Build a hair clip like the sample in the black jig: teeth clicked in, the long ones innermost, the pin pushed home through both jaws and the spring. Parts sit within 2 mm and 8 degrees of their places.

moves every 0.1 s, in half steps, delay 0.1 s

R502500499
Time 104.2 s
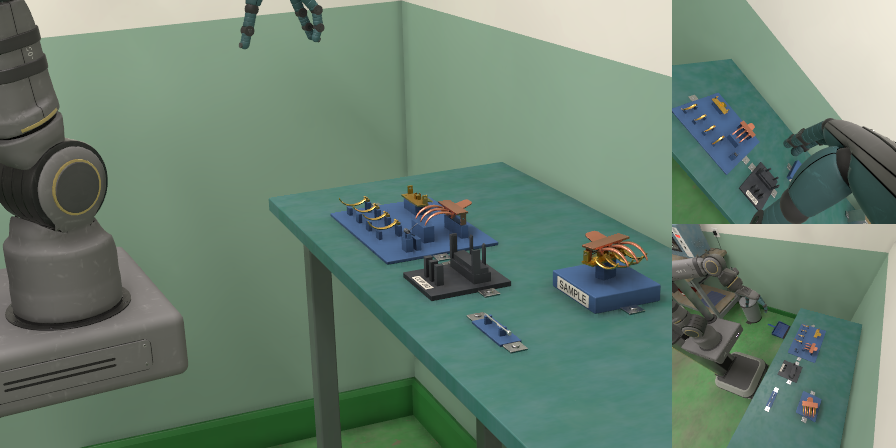C519 R480561633500600500591500541080t513490603i518589604m503590605e407524561

B502503499
B507510497
B515521495
B523532493
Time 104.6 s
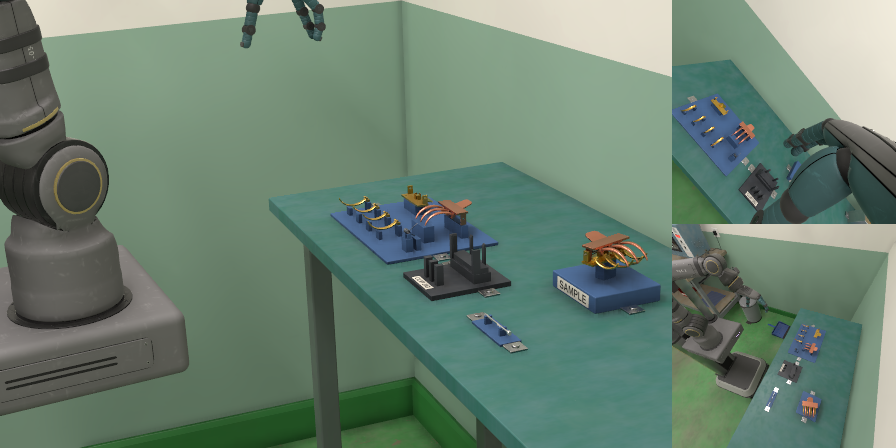C519 R482561636500600500591500540080t513490603i518589604m503590605e407524565

B529542490
B534548488
B537553487
B540555486
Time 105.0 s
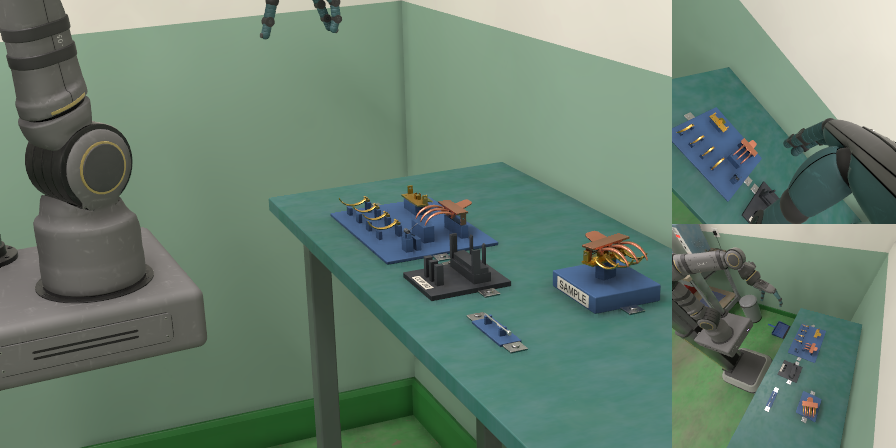C519 R488561657500600500593500538080t513490603i518589604m503590605e412524587

B540556486
B538553487
B534549488
B530542489
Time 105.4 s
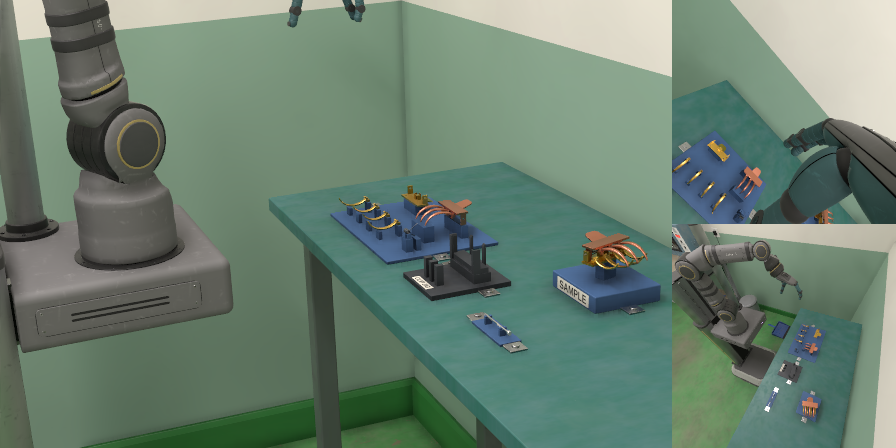C519 R496561677500600500594500534080t513490603i518589604m503590605e417524607

B524534491
B517524494
B508513497
hold
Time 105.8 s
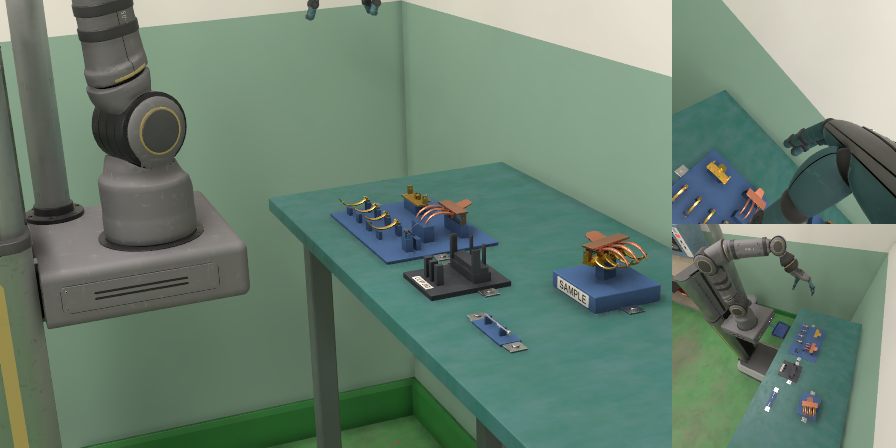C519 R502561691500600500595500532080t513490603i518589604m503590605e421524624

hold
hold
R502500502
hold
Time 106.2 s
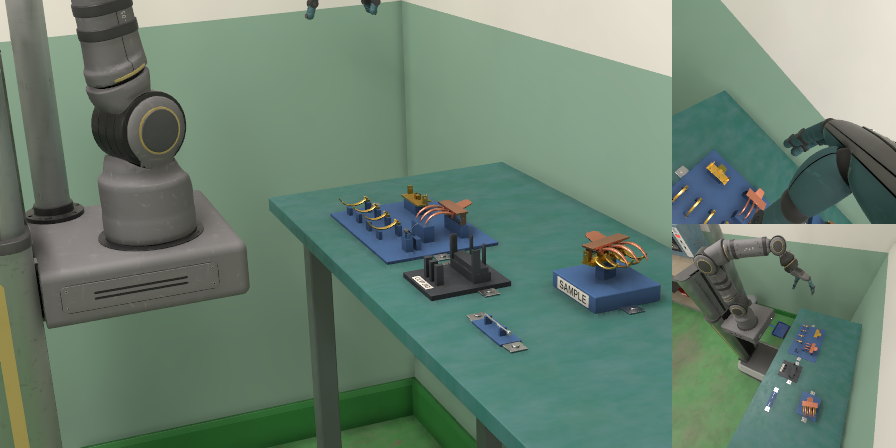C519 R502561690500600500595500532080t513490603i518589604m503590605e421524625

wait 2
R502504498
R502512498e500512500
R502526498e500528500
R502542498e500544500
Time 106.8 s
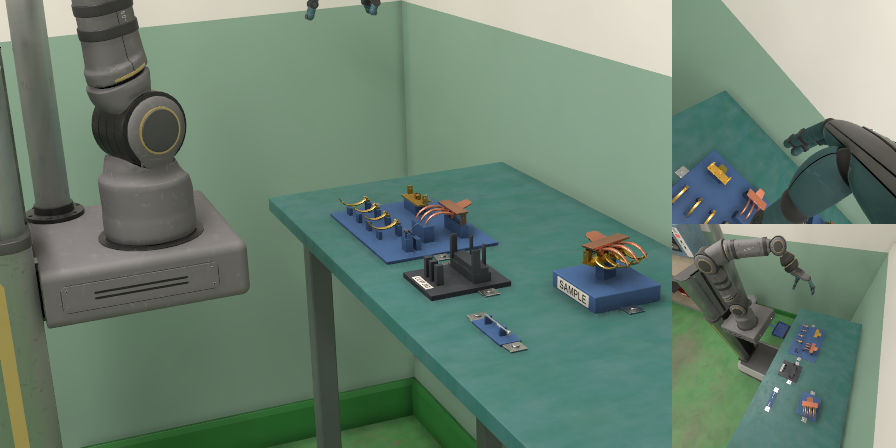C519 R502561690500600500595500532080t513490603i518589604m503590605e421524625

R502556500e500552500
R502564500e500554500
R502564500e498554500
R502556498e500554500
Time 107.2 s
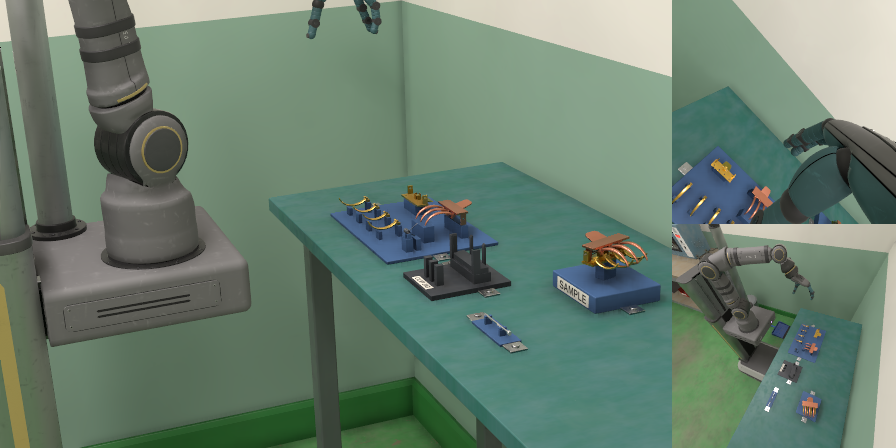C519 R502571690500600500595500532080t513490603i518589604m503590605e421534626

R502552498e500554500
R502552498e500554500
R502554500e500554500
R502554500e500554500
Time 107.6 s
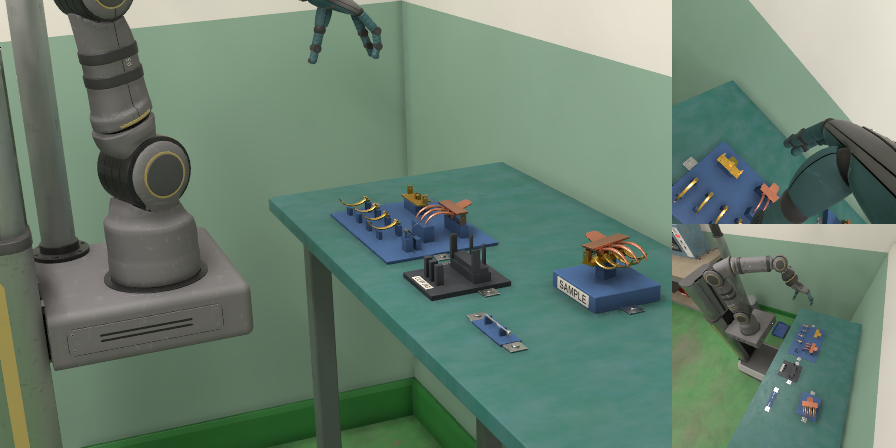C519 R502579690500600500595500532080t513490603i518589604m503590605e421540625

R500554500e500554500
R500552498e500554500
R500554498e500554500
R502552498e500554500
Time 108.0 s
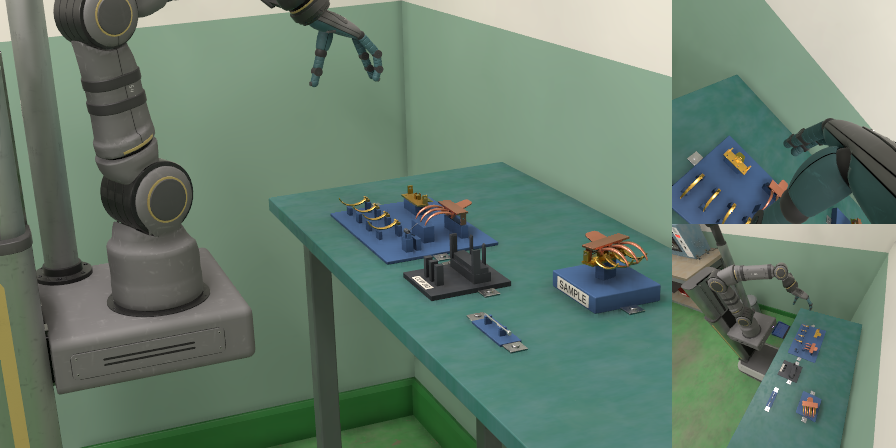C519 R502588690500600500595500532080t513490603i518589604m503590605e421549625

R502552498e500554500
R502552498e500554500
R502548500e502554500
R502536500e502550500
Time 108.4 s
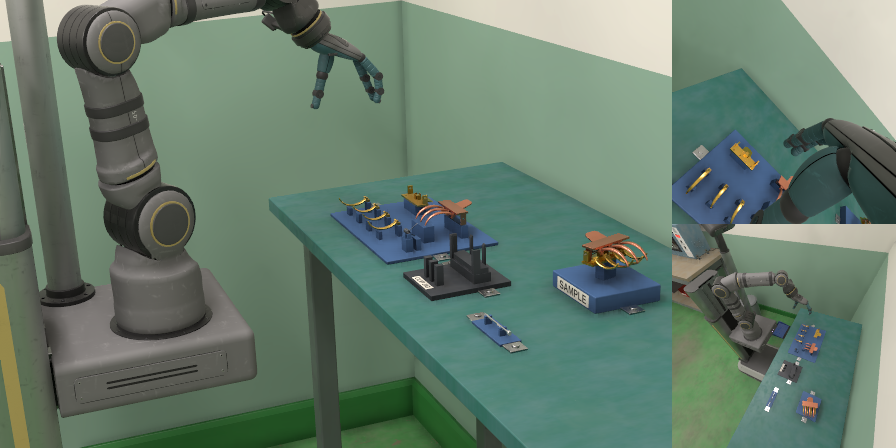C519 R502597690500600500595500532080t513490603i518589604m503590605e421558625

R502520500
hold
hold
hold
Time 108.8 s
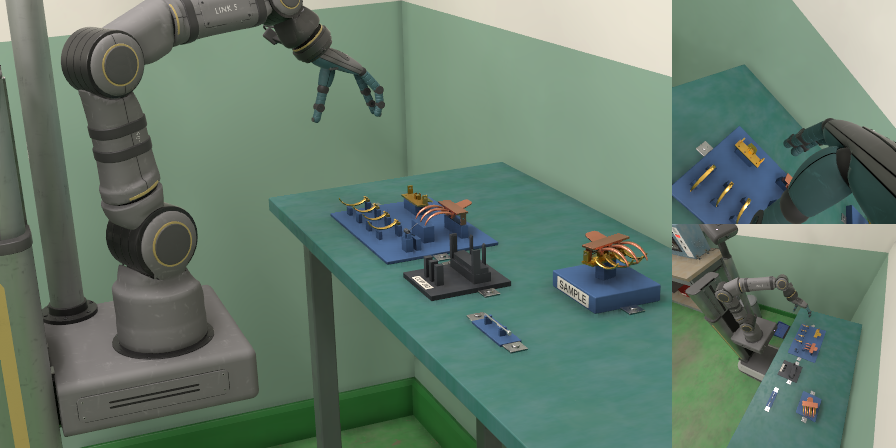C519 R502601690500600500595500532080t513490603i518589604m503590605e422565626

hold
Ri499500500m500489500
Ri497500500m500467492
Ri496500500m501452473
Ri496500500m502461461
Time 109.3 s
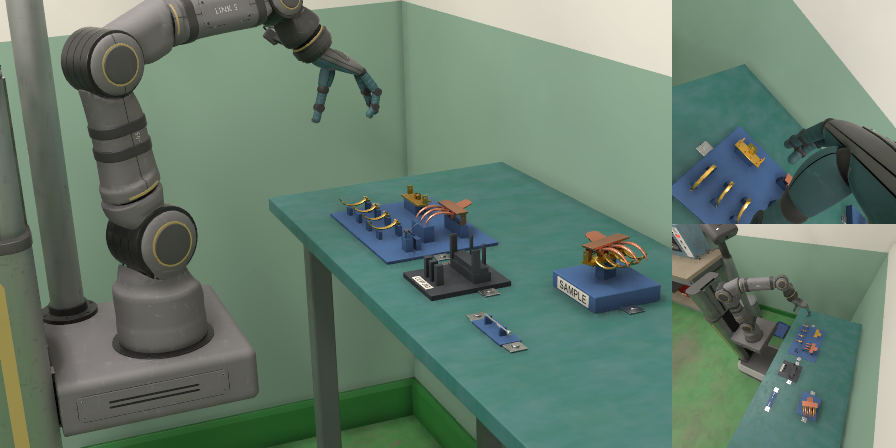C519 R502602690500600500595500532075t513490603i516589604m503566602e422564626

Rm502480466
hold
hold
hold
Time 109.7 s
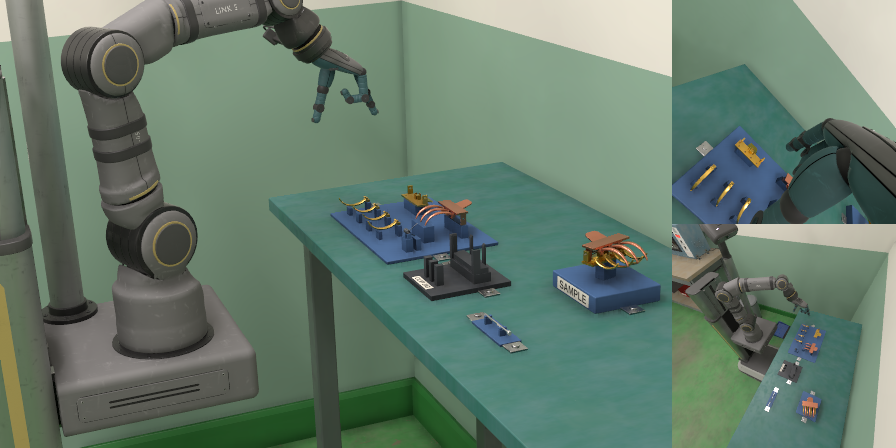C519 R502602690500600500595500532060t513490603i513588604m505536563e422564626

R506506501500516500500t500504501i500497501
R510512502500532500500t500505502i500495502
R515518505500544500500t500518503i500481503m500500498
R521522506500548500500t500502500i500499500m499500500
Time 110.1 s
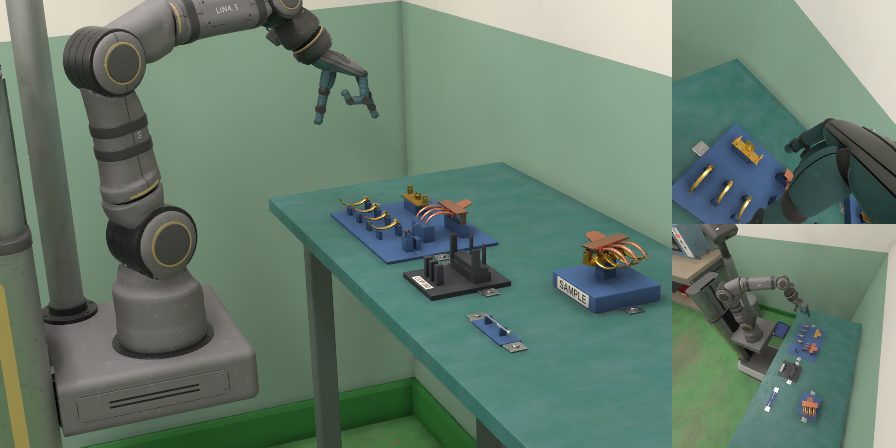C519 R502603691500600500597500523054t513493604i513583606m505536563e422564627

R525528509500550500500
R529532509500550500500i500509498m500500501
R532538512500550500500
R536542513500550500500
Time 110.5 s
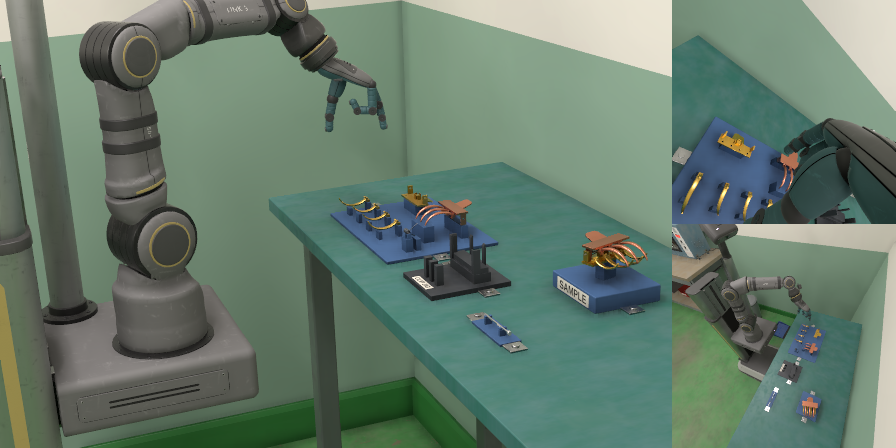C519 R506607692500600500600500494052t513495604i513584605m505536562e426564632

R540546514500550500500t500499500
R540548514500550500500
R542546514500550498500
R542546516500550498500
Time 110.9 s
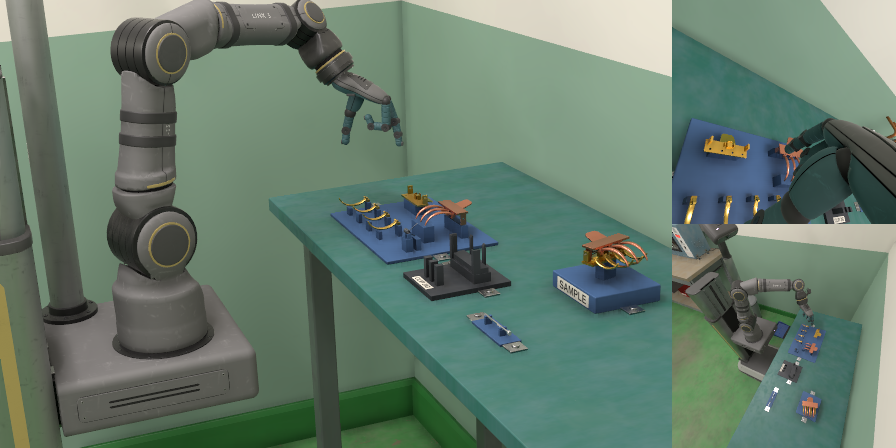C519 R513615694499600500594500466054t513494604i513584605m505536563e436564639

R542546516500548498500
R544544516500548500500
R544542514500548500500
R542538514500550500500
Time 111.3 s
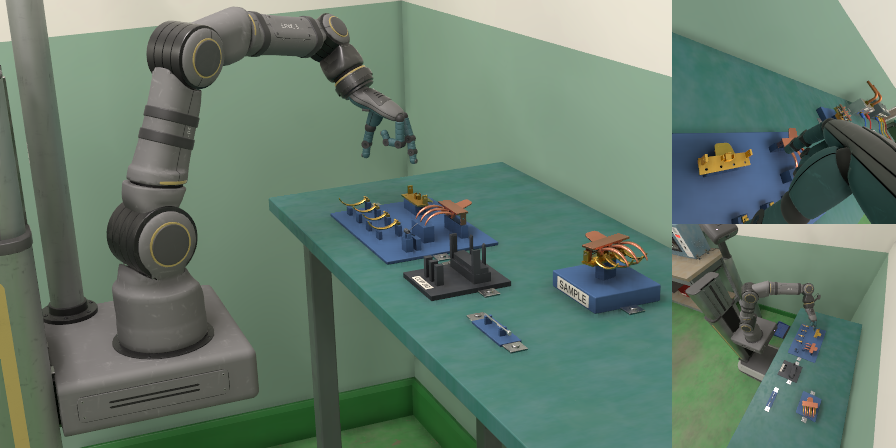C519 R520623697500600500579500439054t513494604i513584605m505536563e449569650

R538534513500550500500
R536530513500550500500
R532524512500550500500
R529520509500548500500
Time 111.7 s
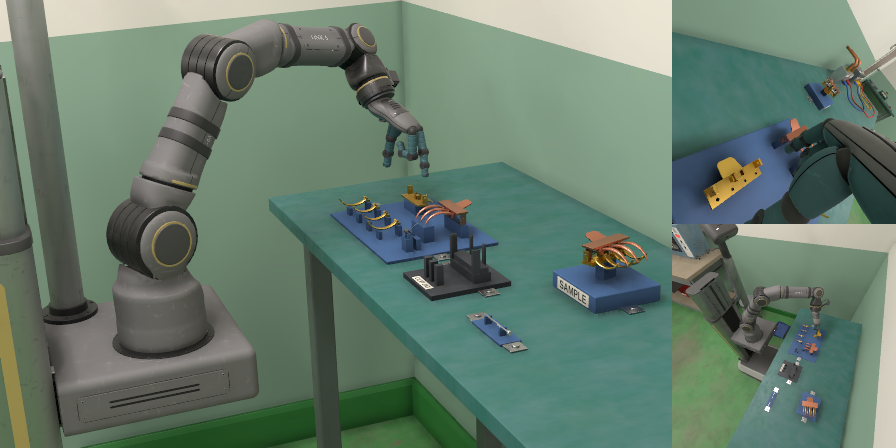C519 R526628699500600500561500421054t513494604i513584605m505536563e456574657

R525516507500548500500
R519514506500546500500
R513508505500534500500
R506504501
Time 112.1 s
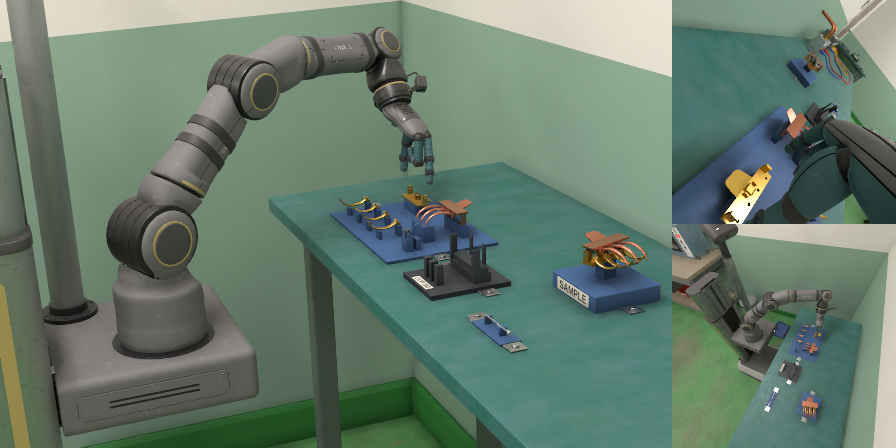C519 R530631701500600500535500406054t513494604i513584605m505536563e466586667

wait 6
R502498498
hold
hold
hold
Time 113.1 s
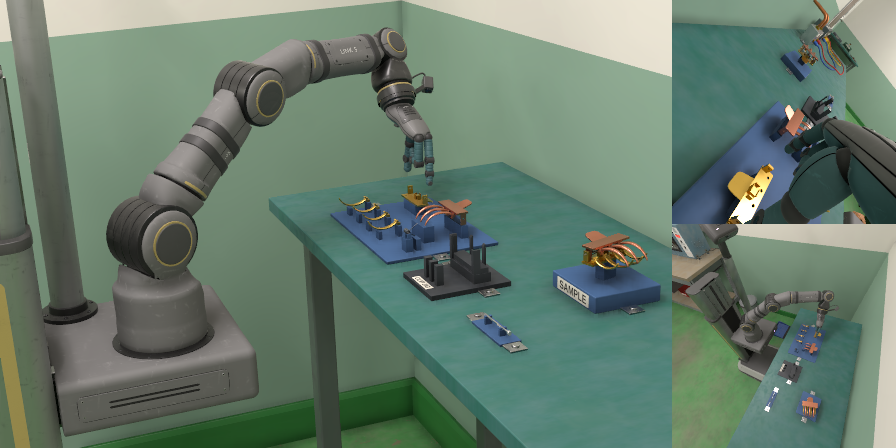C519 R530631701500600500533500405054t513494604i513584605m505536563e466587667

R498514500
R496530501
R496540501
R496538499500500498500
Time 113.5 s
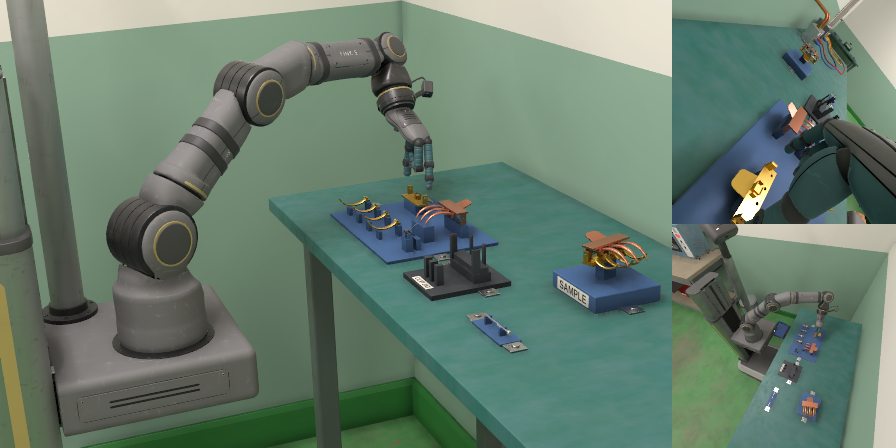C519 R530634701500600500533500405054t513494604i513584605m505536563e466587667

R498526498
R500516498
hold
hold
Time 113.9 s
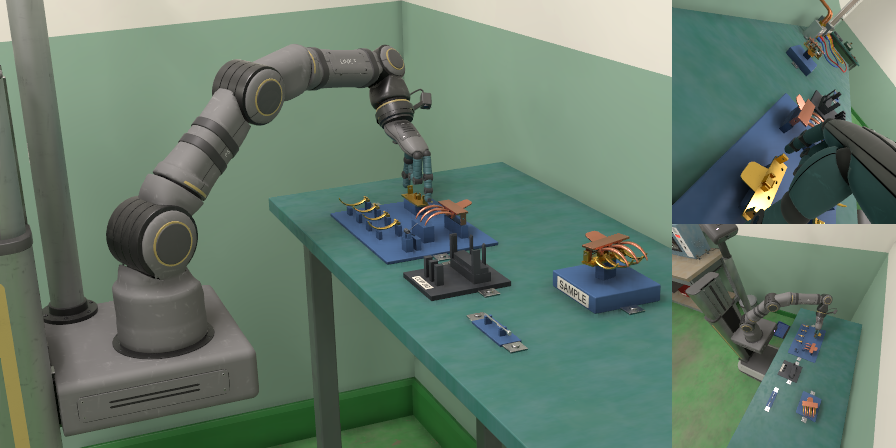C519 R530638701500600500533500406054t513494604i513584605m505536563e466586667

R500500498
Rt500504500i500496500
Rt500509500i500494500
Rt500506500i500494500
Rt500505500i500495500
hold
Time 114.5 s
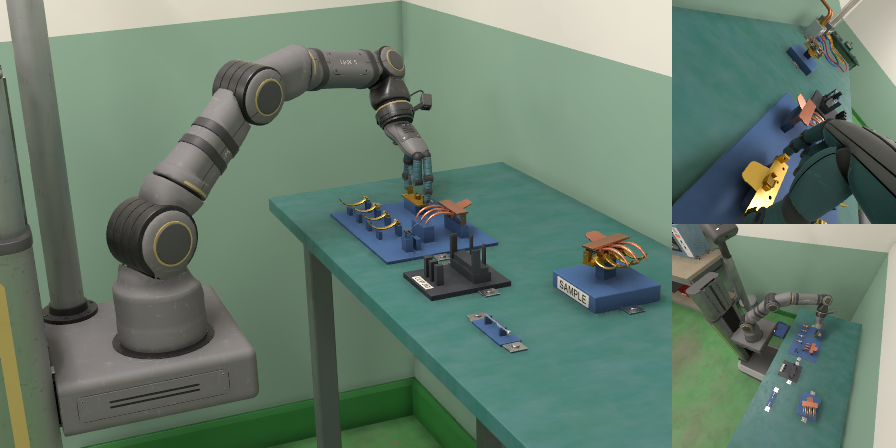C519 R530639701500600500533500405044t513501604i513578605m505536563e466586667

Rt500507501i500493501m500500499
Rt500513500i500488500m500500497
Rt500515500i500485500
R500498498i501486500m500500497
R500484498m500500497
R500468498
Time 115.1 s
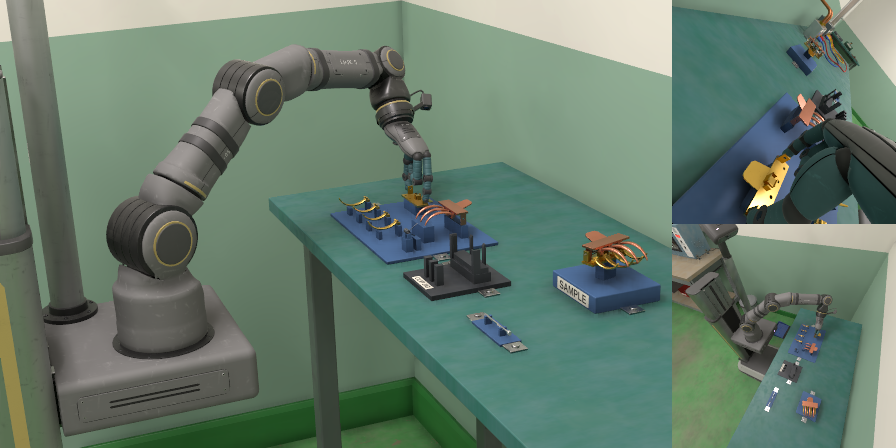C519 R530639701500600500533500405040t513503605i512575605m505536559e466586667

R500448498501500496500m500500497
R501438492499500494500
R507438465500500490500
R513448431500500490500t501514500m500500498
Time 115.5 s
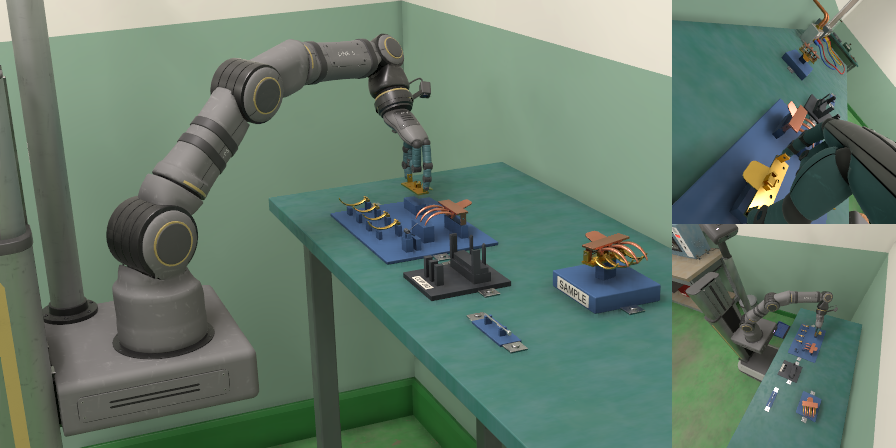C519 R530632701502600500533499405040t512503605i513575605m505537556e465585667

R520466396500500488500
R523482376500500490500
R525492366500500488500m500501498
R524498364500500490500
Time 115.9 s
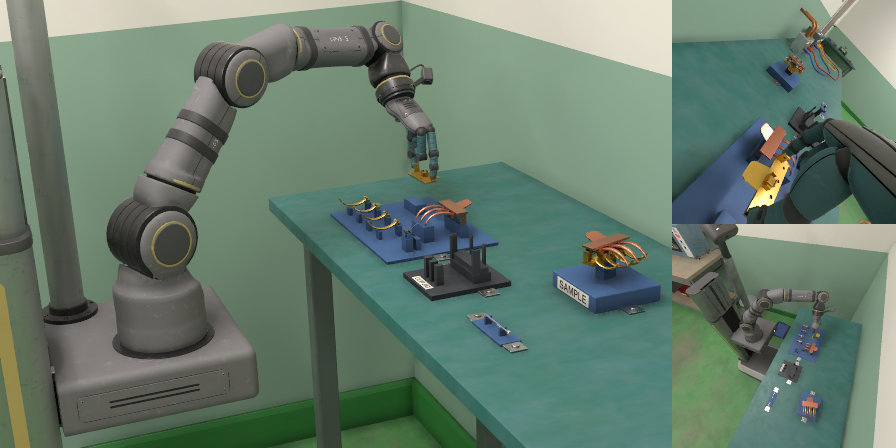C519 R532625687508600500533497406040t513503605i513575605m505537554e460576658

R524498362500500488500
R526500364500498490500
R526498364500498488500
R526500364500500488500
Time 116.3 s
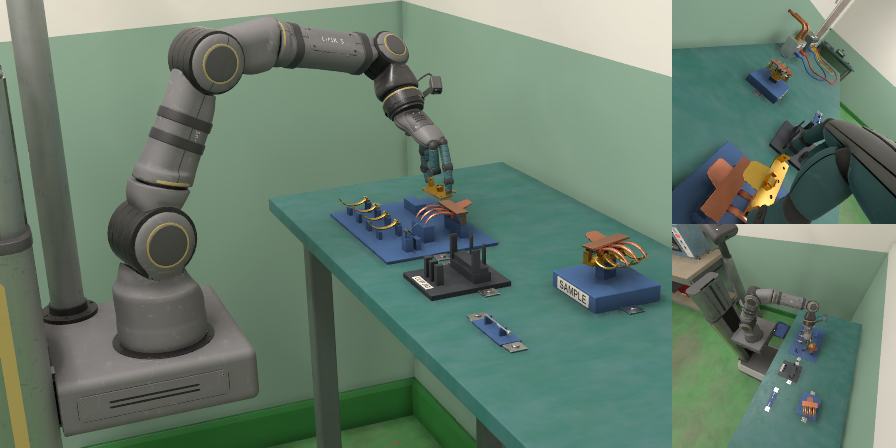C519 R537625662516599500533495406040t513503605i513575605m505538553e451568645

R526500364498500487500
R525500366498500489500
R523500376498500489500
R521500390500500488500
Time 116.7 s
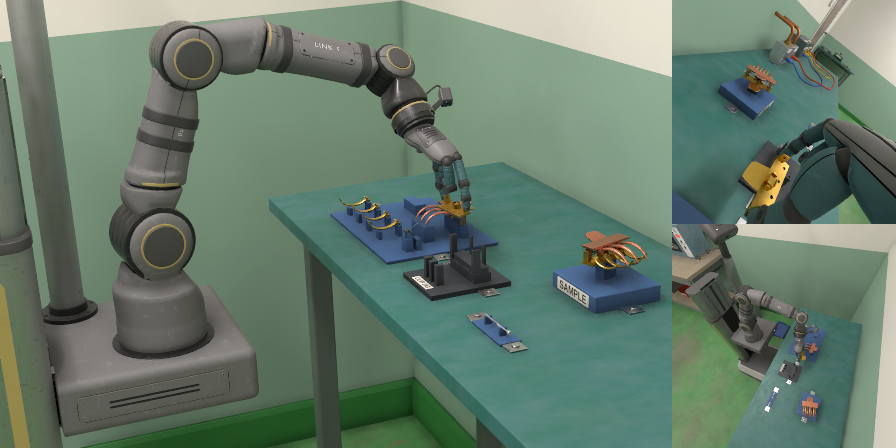C519 R541625640522598499533492406040t513503605i513575605m505538553e446566639

R516508415500500488500
R511516441500500488500
R506516469
hold
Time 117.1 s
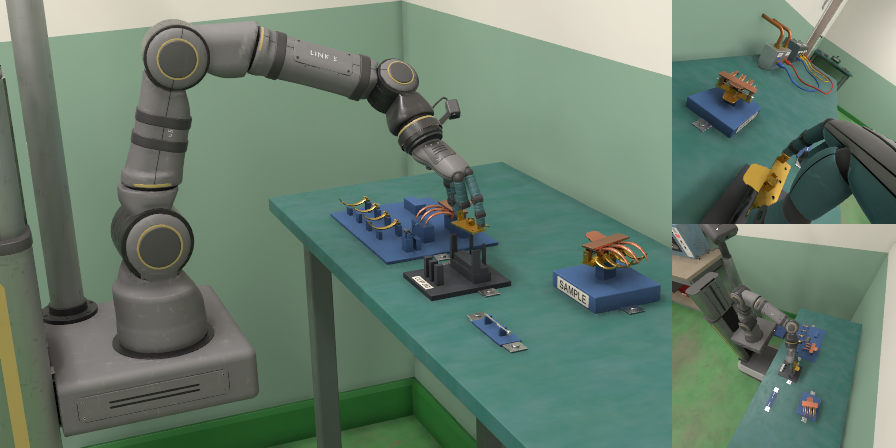C519 R543627626528596499532490406040t513503605i513575605m505538553e444565636

Rt502514500
hold
hold
hold
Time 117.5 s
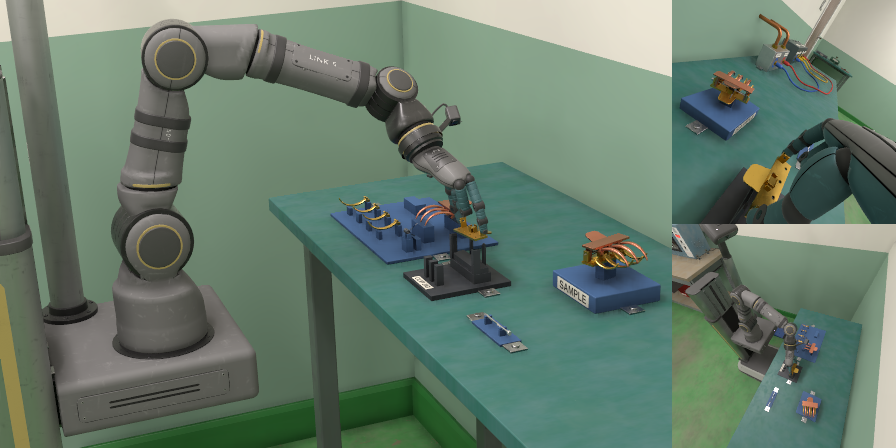C519 R543627625530596499532490406040t513503605i513575605m505538553e444565636

R500504500504498491500
R498508500505498483500
R496512499509496475500
R496512501509498473500
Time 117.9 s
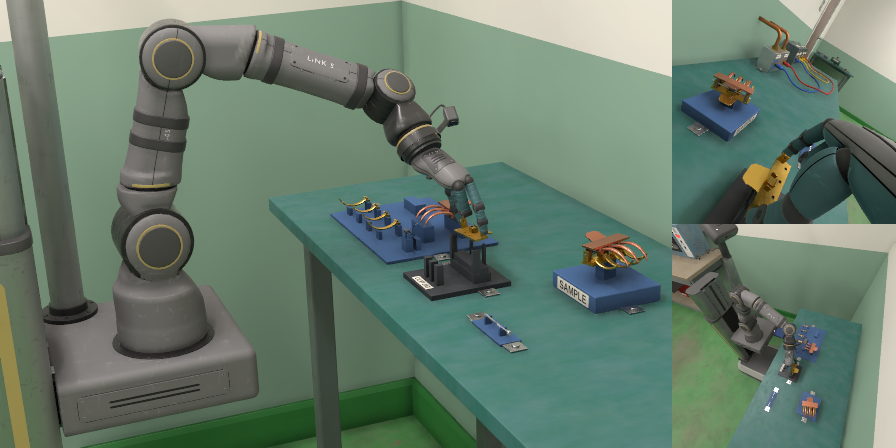C519 R543628625535594501532489406040t514503605i513575605m505538553e441565635

R495508503508498481500
R497504506
R500506502512500500500
R503506496519500506500
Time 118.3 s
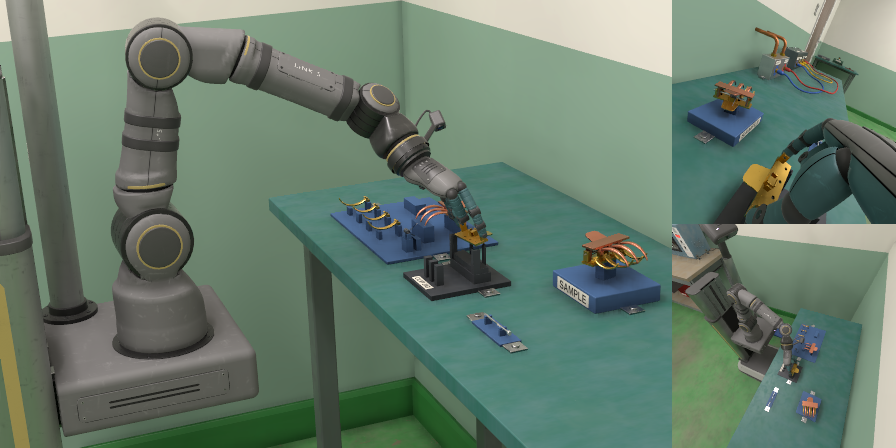C519 R543629625544590505532489406040t514503605i513575605m505538553e439564634

R500506492521500508500
R497504493511500506500
R501504496499500516500
R506506499491500529500
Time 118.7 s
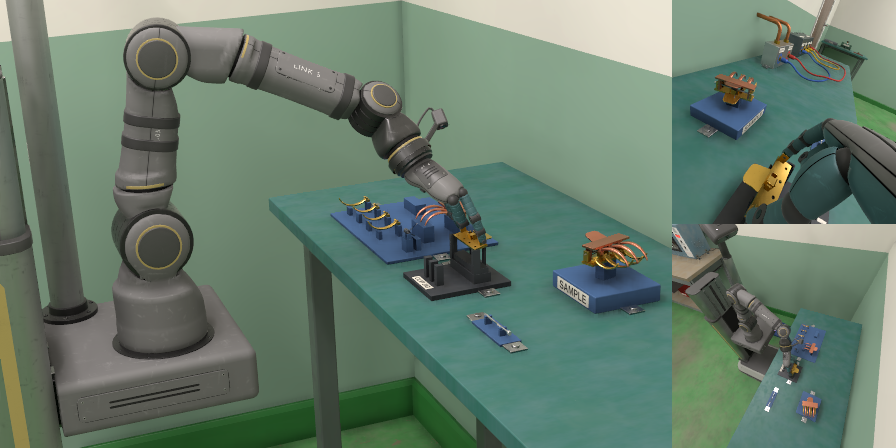C519 R542630625541590513532499405040t514503605i513575605m505538553e439564634

R514514503486500540500
R513520505484500544500
R511526504488500532500
R506526501
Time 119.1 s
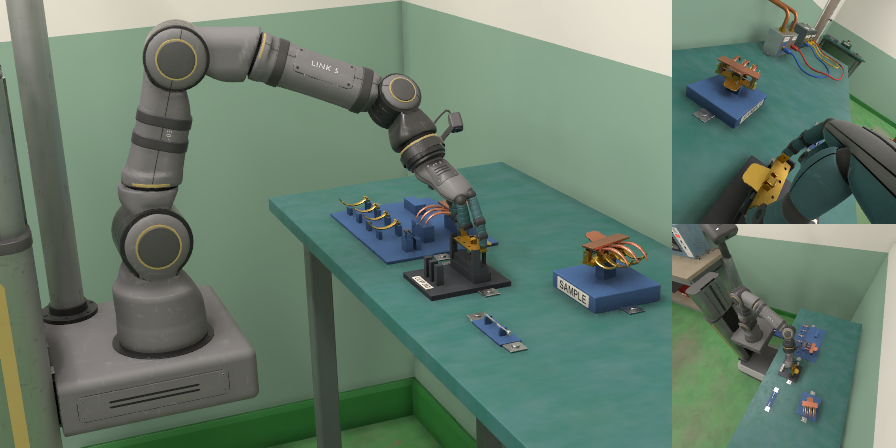C519 R543632625524597508532499405040t514503605i513575605m505538553e446566636

R502522500
R500516500t499514500
R500510500
hold
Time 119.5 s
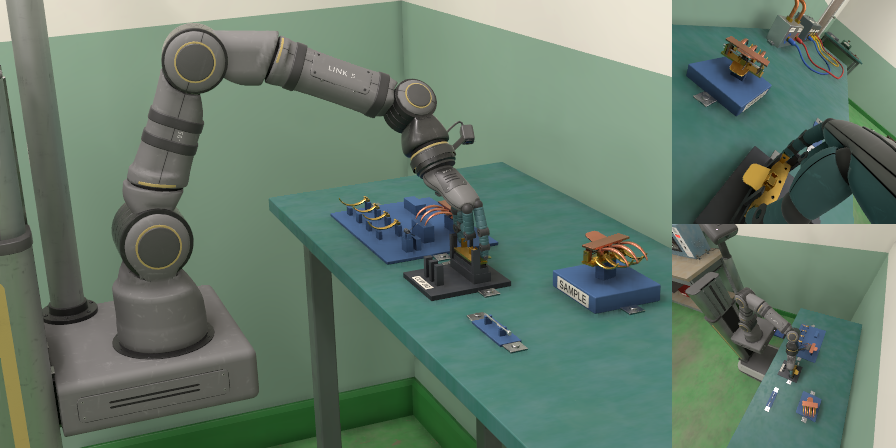C519 R543636625516599505532499405040t513503605i513575605m505538553e451567638

R500502498
hold
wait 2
Rt500511500i500490500
Rt500504500i500496500
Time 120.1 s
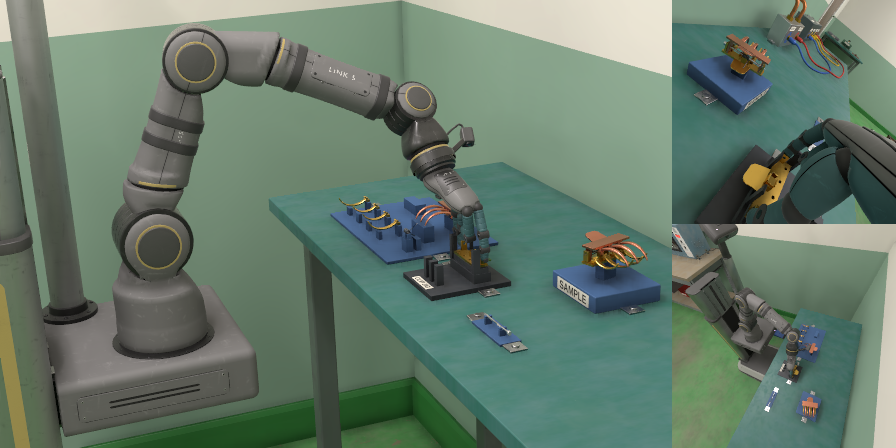C519 R544637625516599505532499405040t513503605i513575605m505538553e451567638

Rt500499500i500501500
Rt500499500i500501500
Rt499498500i500502500
Rt499498500i500502500
Rt499496500i500504500
hold
Rt499497500
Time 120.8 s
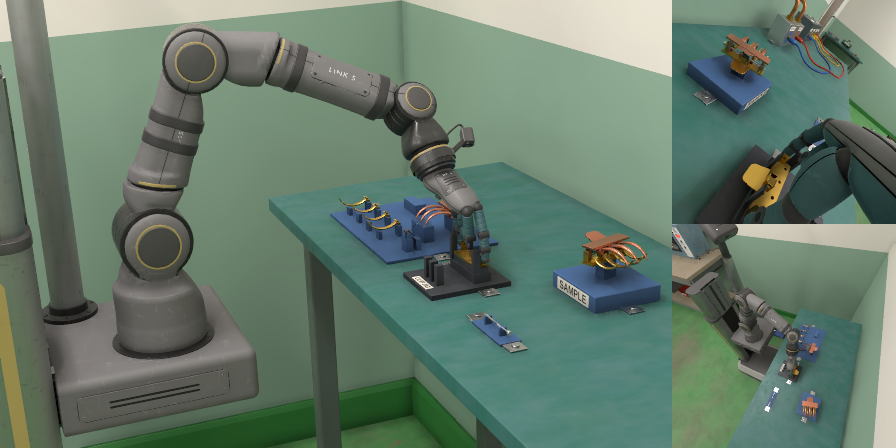C519 R543637625517599505532499405048t513498605i513580605m505538553e451567638

Rt500498500
hold
R500494500
R500488500
R502476500t500501500
R502468500i500501500m500499504
R502462500m500499506
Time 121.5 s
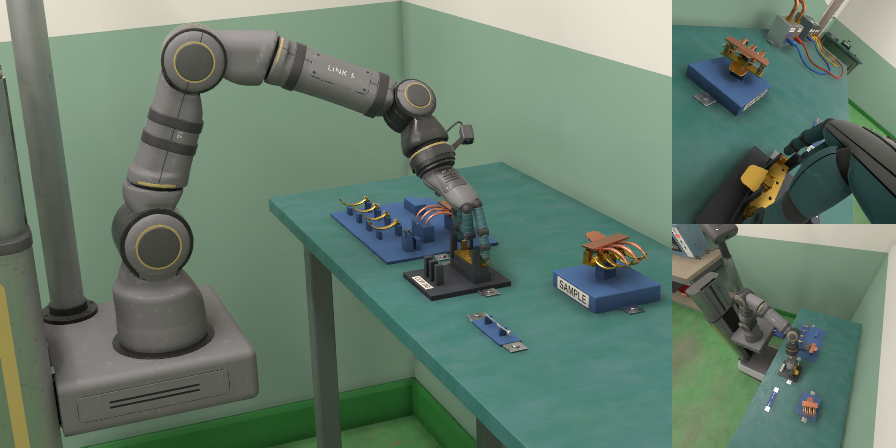C519 R543635625516599505532499405051t513496605i513581605m505538553e450567638

R500462500t499500500m500499506
R500474500m500500505
Rm500500504
hold
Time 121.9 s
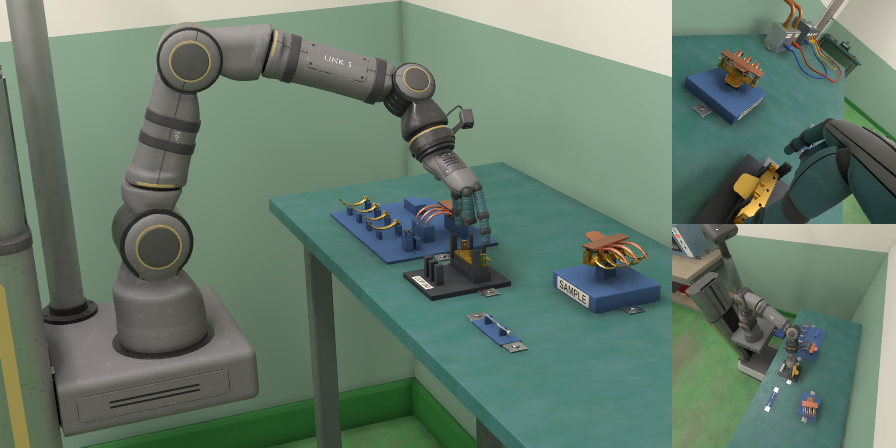C519 R543629625517598505532499405050t513496605i513582605m505536560e449566637

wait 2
Rt500499500i500501500
Rt500497500i500503500
Rt500495499i500505499
Rt500495499i500505499
Rt500496499
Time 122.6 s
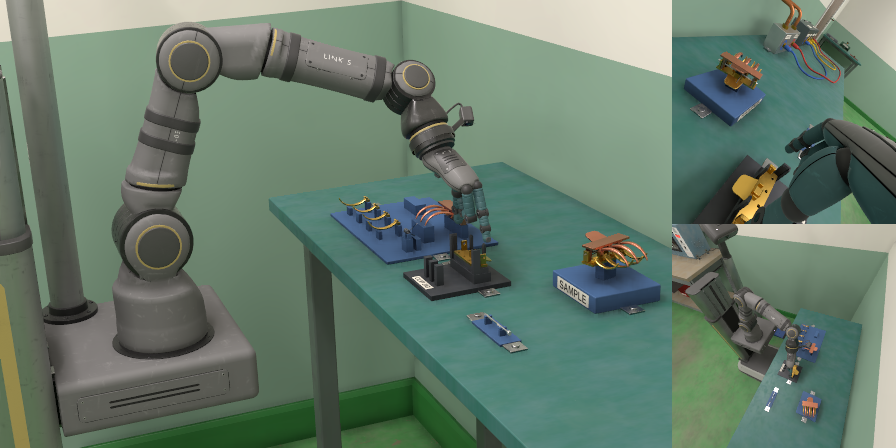C519 R543629625517598505532499405055t512493604i513586605m505536562e449566637

hold
hold
hold
R491500515498500500500t500502501i500493502
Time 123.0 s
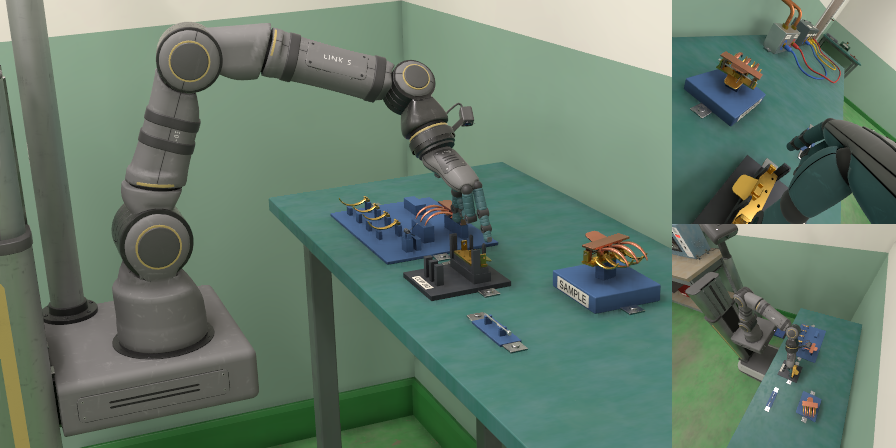C519 R543629625517598505532499405060t512490603i513589604m505536562e449566637

R480502533496502499500t500508501i500488496
R462504562494504497500t500510498i500485491
R450508582494504497500t500512494i500488486
R439510598494504497500i501491490
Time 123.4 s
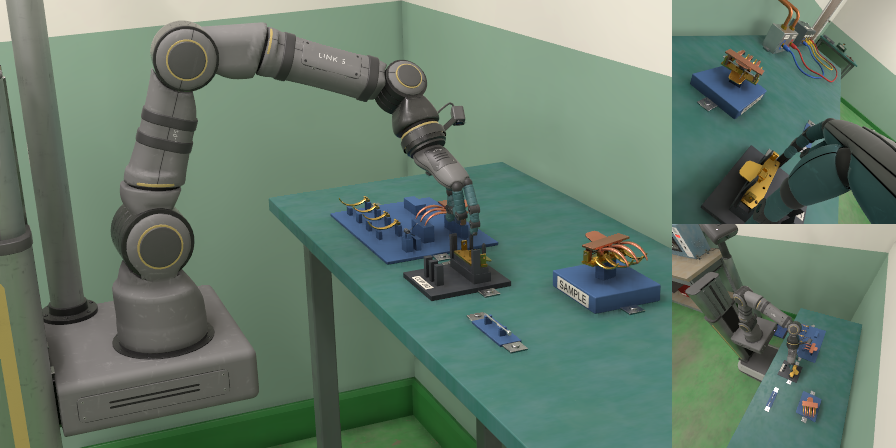C519 R540630632518598503531497405045t512496603i513573599m505536562e447566638

R433510606494504499500i501490495
R430510611494504499500t497498492i501490499
R430510613494504499500i501488500
R430512613494504499500t499499488i501489500
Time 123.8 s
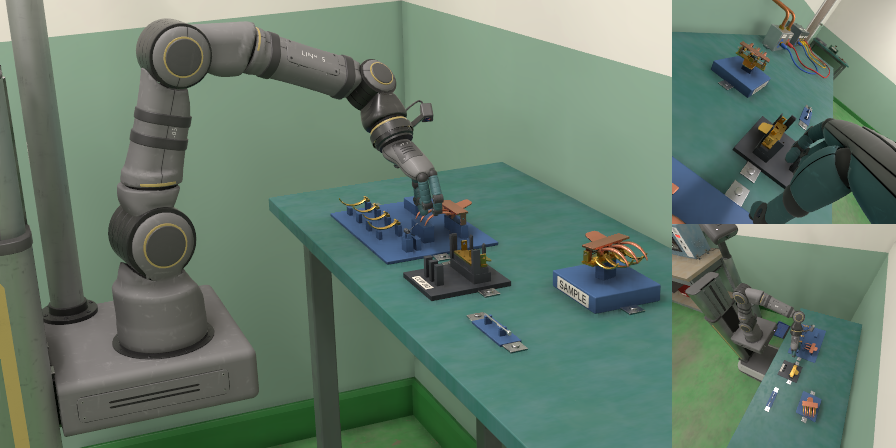C519 R529631649519598499529493405028t514508601i514561591m505536562e443565640

R430512613494504499500t500506492i501495500
R432512611494504499500t501510495i501496500
R435514608494504499500t501510497i500498500
R444526591494504499500t501510499
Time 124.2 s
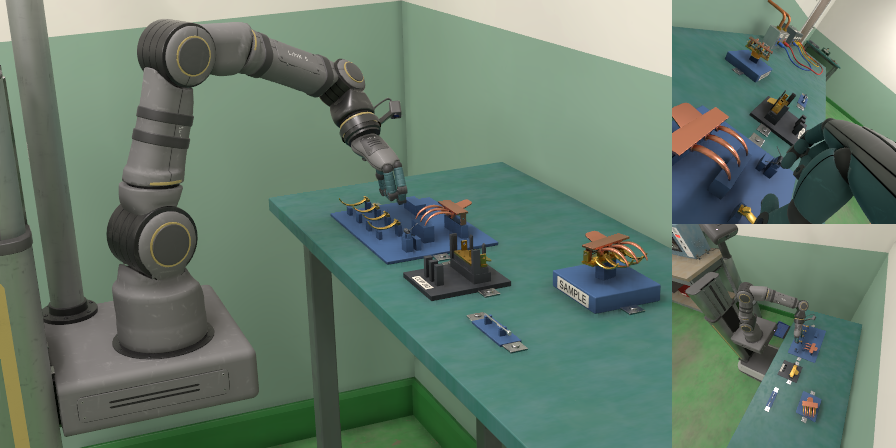C519 R517634670520598494526489404016t514516591i515552592m505536562e444566646

R456540569494504499500t501511500
R474546542494504497500t500500499i501498499
R488544520494504497500t500501499i501496498m500500499
R497530506t500501500i500501500m500500501
